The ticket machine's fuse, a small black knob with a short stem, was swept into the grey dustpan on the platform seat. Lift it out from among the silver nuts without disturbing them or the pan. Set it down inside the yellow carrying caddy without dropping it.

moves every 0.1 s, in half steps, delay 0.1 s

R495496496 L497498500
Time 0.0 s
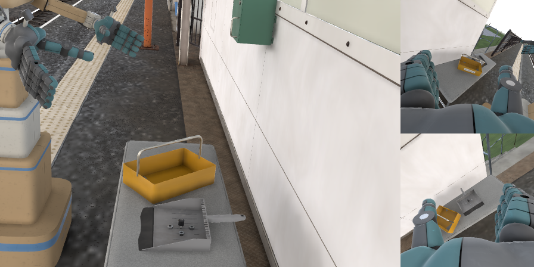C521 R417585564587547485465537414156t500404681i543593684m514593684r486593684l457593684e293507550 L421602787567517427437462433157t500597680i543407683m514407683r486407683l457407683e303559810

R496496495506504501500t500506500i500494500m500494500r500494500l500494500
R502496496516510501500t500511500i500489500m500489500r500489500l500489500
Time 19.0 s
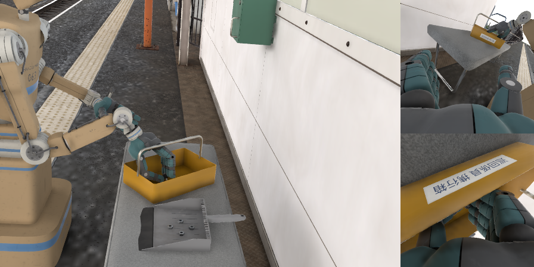C521 R485700652562578496570448549011t500478679i543514684m514514684r486514684l457514684e367678638 L421702787567517427437462433157t500597680i543407683m514407683r486407683l457407683e305650817

R496494498t500478501i500515500m500518499r500515500l500515500
R493494498499496496500t500477501i500513500m500513500r500512500l500513500
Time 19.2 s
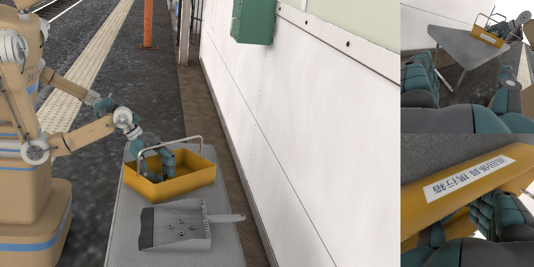C521 R485700652562578496570447549020t500474679i543520684m514520684r486520684l457520684e367678638 L421702787567517427437462433157t500597680i543407683m514407683r486407683l457407683e305650817

R490494497497494490500t500479501i500507500r500507500l500507500
R487486500498488484500t500482500m500503500
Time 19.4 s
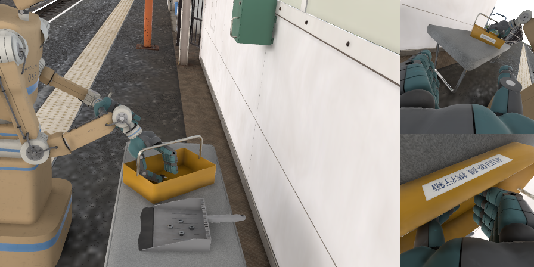C521 R484699652563578496569447549034t500468679i543528684m514528684r486528684l457528684e366678638 L421702787567517427437462433157t500597680i543407683m514407683r486407683l457407683e305650817

R486474501497484480500t500485500
R484456505496480475500
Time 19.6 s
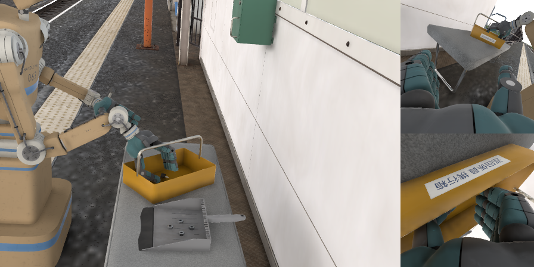C521 R483697652568574498563443553049t500457680i543532684m514532684r486532684l457532684e362679638 L421702787567517427437462433157t500597680i543407683m514407683r486407683l457407683e305650817

R478440511495476474500t500505501
R473428518496476481500t500512501
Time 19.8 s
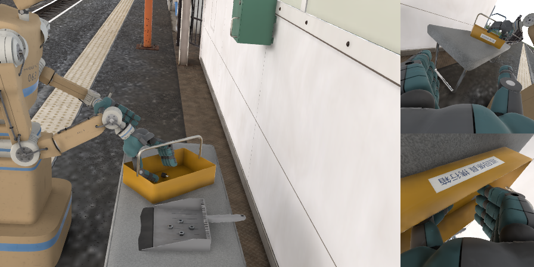C521 R482692652574568502554439558057t500450680i543532684m514532684r486532684l457532684e357680638 L421702787567517427437462433157t500597680i543407683m514407683r486407683l457407683e305650817

R467422522497476490500t500514501
R463416530500478503500t500511500
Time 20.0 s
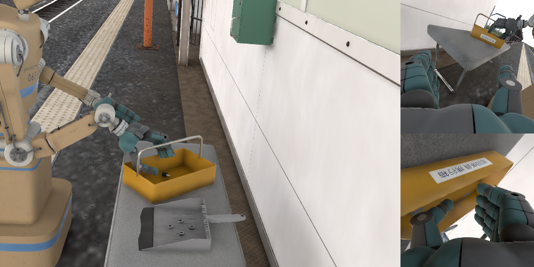C521 R479685654578562508544437564053t500453680i543532684m514532684r486532684l457532684e353680638 L421702787567517427437462433157t500597680i543407683m514407683r486407683l457407683e305650817

R460412533500482513500t500507500
R462422523500490510500
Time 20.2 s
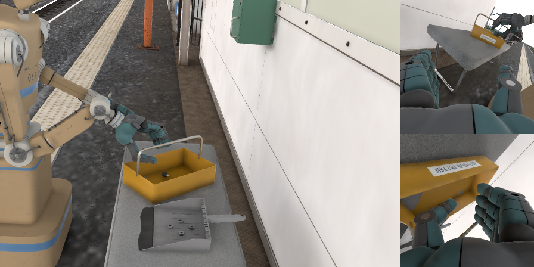C521 R475676658578562514538437568046t500460681i543532684m514532684r486532684l457532684e354680637 L421702787567517427437462433157t500597680i543407683m514407683r486407683l457407683e305650817

R464434509501496504500
R466442498
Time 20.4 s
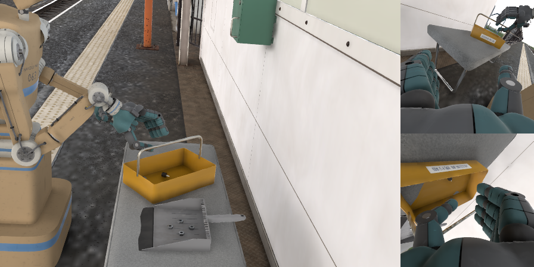C521 R472669660575564516538438569044t500462681i543532684m514532684r486532684l457532684e360679638 L421702787567517427437462433157t500597680i543407683m514407683r486407683l457407683e305650817

R470448490
R476458485
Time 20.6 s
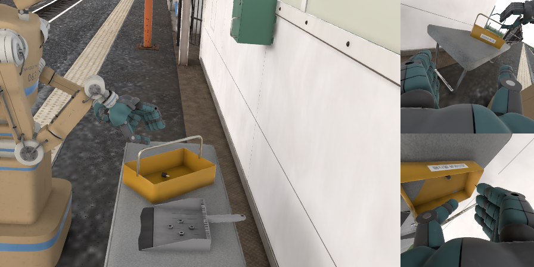C521 R467661661574565517537438569043t500464681i543532684m514532684r486532684l457532684e362679638 L421702787567517427437462433157t500597680i543407683m514407683r486407683l457407683e305650817

R481468484498500501500
R489480488
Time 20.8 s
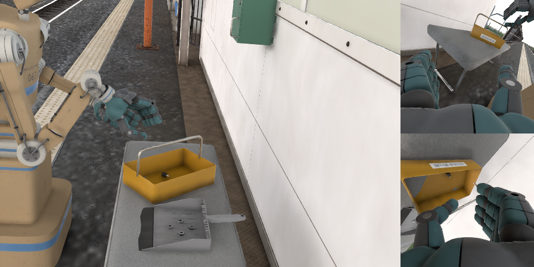C521 R464656659574565517537438569043t500464681i543532684m514532684r486532684l457532684e365678635 L421702787567517427437462433157t500597680i543407683m514407683r486407683l457407683e305650817

hold
hold
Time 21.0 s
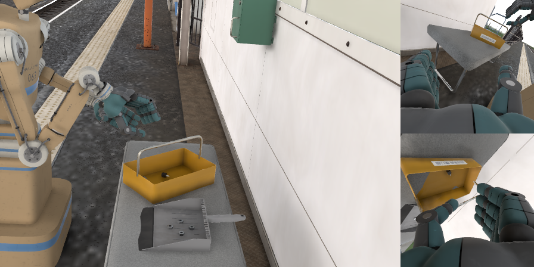C521 R463654658574565517538439570043t500464681i543532684m514532684r486532684l457532684e367677632 L421702787567517427437462433157t500597680i543407683m514407683r486407683l457407683e305650817

hold
hold
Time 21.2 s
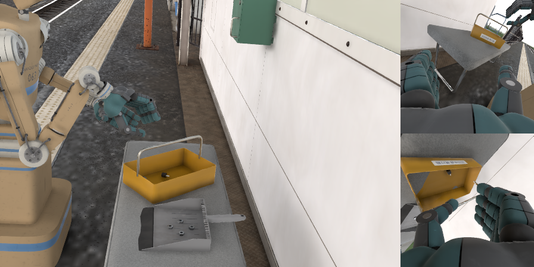C521 R463654658574565517538439570043t500464681i543532684m514532684r486532684l457532684e368677632 L421702787567517427437462433157t500597680i543407683m514407683r486407683l457407683e305650817

hold
hold
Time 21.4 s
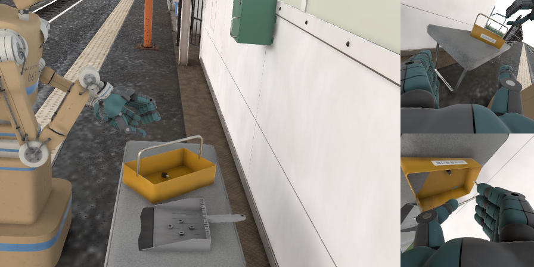C521 R463654658574565517538439570043t500464681i543532684m514532684r486532684l457532684e368677632 L421702787567517427437462433157t500597680i543407683m514407683r486407683l457407683e305650817

hold
hold
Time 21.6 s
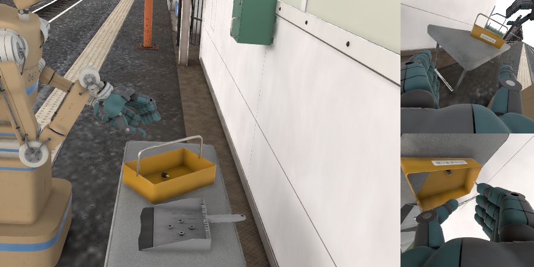C521 R463654658574565517538439570043t500464681i543532684m514532684r486532684l457532684e368677632 L421702787567517427437462433157t500597680i543407683m514407683r486407683l457407683e305650817

hold
hold
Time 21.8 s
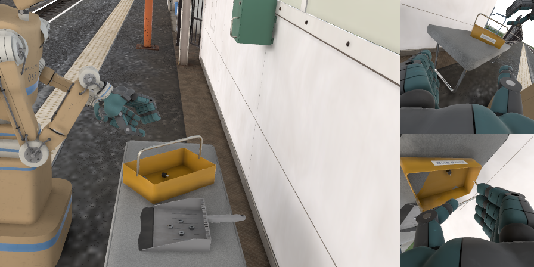C521 R463654658574565517538439570043t500464681i543532684m514532684r486532684l457532684e368677632 L421702787567517427437462433157t500597680i543407683m514407683r486407683l457407683e305650817

hold
hold
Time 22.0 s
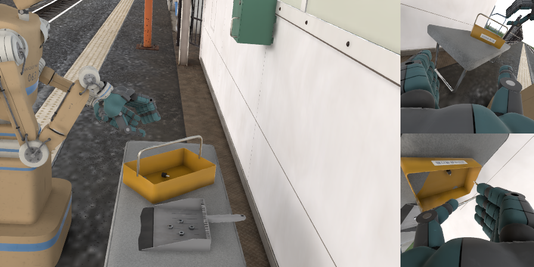C521 R463654658574565517538439570043t500464681i543532684m514532684r486532684l457532684e368677632 L421702787567517427437462433157t500597680i543407683m514407683r486407683l457407683e305650817

hold
hold
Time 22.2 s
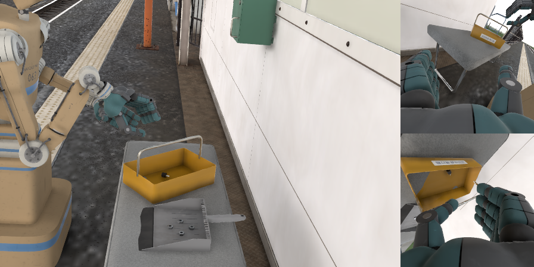C521 R463654658574565517538439570043t500464681i543532684m514532684r486532684l457532684e368677632 L421702787567517427437462433157t500597680i543407683m514407683r486407683l457407683e305650817

hold
hold
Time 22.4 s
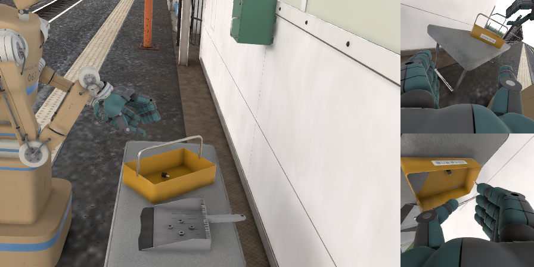C521 R463654658574565517538439570043t500464681i543532684m514532684r486532684l457532684e368677632 L421702787567517427437462433157t500597680i543407683m514407683r486407683l457407683e305650817

hold
hold
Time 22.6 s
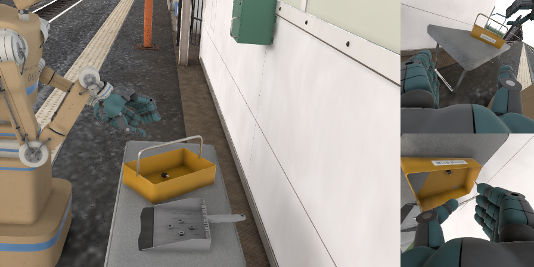C521 R463654658574565517538439570043t500464681i543532684m514532684r486532684l457532684e368677632 L421702787567517427437462433157t500597680i543407683m514407683r486407683l457407683e305650817

hold
hold
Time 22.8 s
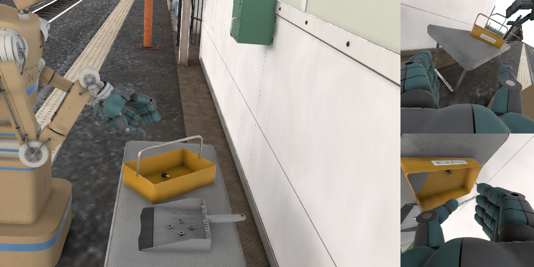C521 R463654658574565517538439570043t500464681i543532684m514532684r486532684l457532684e368677632 L421702787567517427437462433157t500597680i543407683m514407683r486407683l457407683e305650817

hold
hold
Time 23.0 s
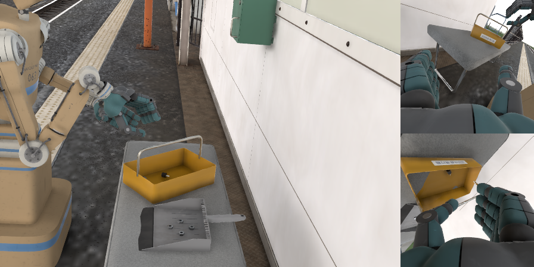C521 R463654658574565517538439570043t500464681i543532684m514532684r486532684l457532684e368677632 L421702787567517427437462433157t500597680i543407683m514407683r486407683l457407683e305650817

done
